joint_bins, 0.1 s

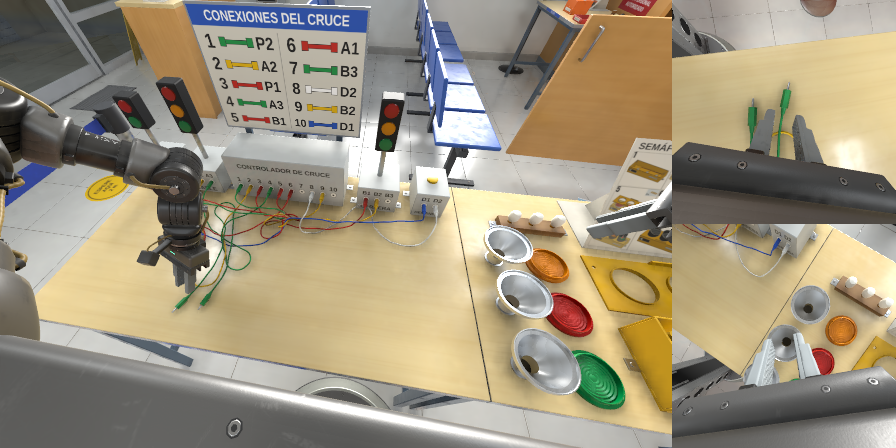R joints 143 71 -123 127 -69 19 -75, 441 -375 297, 30 30 -91, 71 -71 0, 26. L joints 104 46 -138 117 -72 11 132, 329 414 50, -42 18 -89, 37 93 1, 25. Torso joints 724. Base. Camera 126 11 613, 62 10 -78, 16 -99 0

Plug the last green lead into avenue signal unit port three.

128 128 128 128 128 128 128 60 120 133 133 130 124 121 127 57 128 128 128 128
